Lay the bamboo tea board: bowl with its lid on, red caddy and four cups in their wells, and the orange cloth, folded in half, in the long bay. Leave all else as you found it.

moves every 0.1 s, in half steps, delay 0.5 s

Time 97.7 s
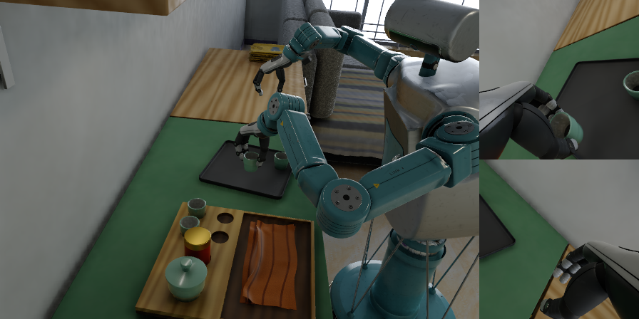C531 R535627575500600500400500509039t515520625i521574625m504574625e609592626 L518642484500600501569501428035t516479624i521428625m504429625e559618405

L468500396500508500500
L470502398498508500500
L470508400498506500500
L472516406500504500500
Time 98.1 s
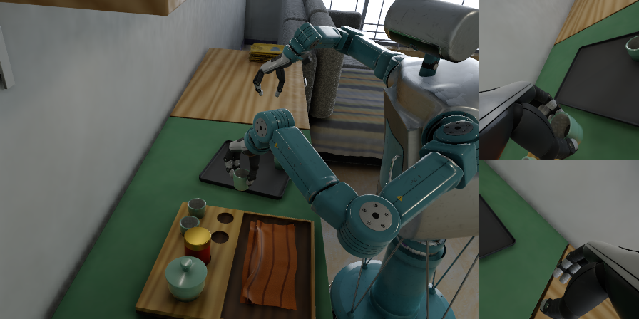C531 R535627575500600500400500509039t515520625i521574625m504574625e609592626 L512642462500600500563500422035t516479624i521428625m504429625e567616391

L480526429
L489532457
L493524482
L498508494
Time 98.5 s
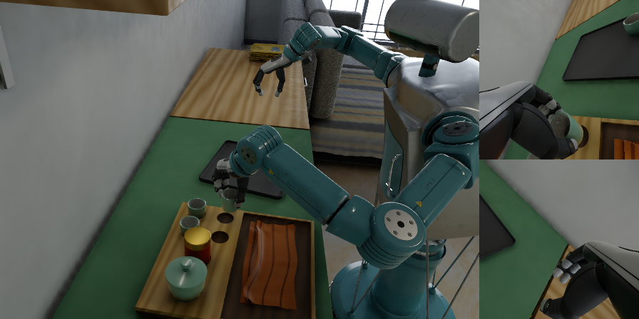C531 R535627575500600500400500509039t515520625i521574625m504574625e608592626 L505642440500600500558500418035t516479624i521428625m504429625e574614383

L500500500
hold
hold
L500506502
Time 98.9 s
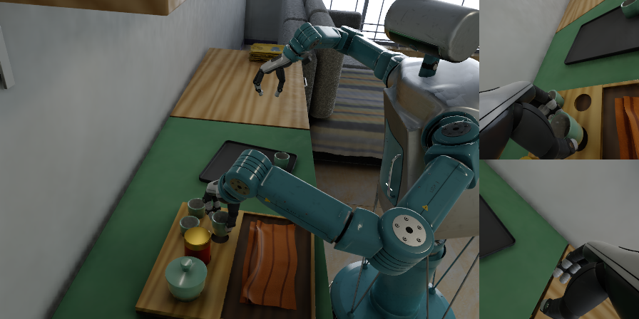C531 R535627575500600500400500509039t515520625i521574625m504574625e608592626 L501648426500600501557500418035t516479624i521428625m504429625e577615380

L498512502
L498516502
L500518500
L502516500
L500514500
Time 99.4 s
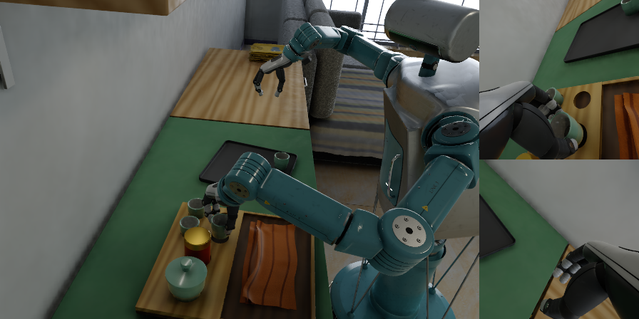C531 R535627575500600500400500509039t515520625i521574625m504574625e608592626 L501649426500600500557500418035t516479624i521428625m504429625e577615380

hold
L500504500t500477494i500515497m500508498
hold
hold
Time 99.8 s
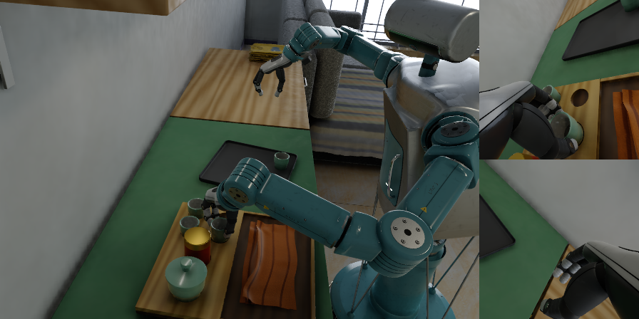C531 R535627575500600500400500509039t515520625i521574625m504574625e608592626 L500652426500600500557500418035t516479624i521428625m504429625e577616380

L500500500
hold
Lt501488498i500508499m500505499
Lt501500500i500501500m500501500
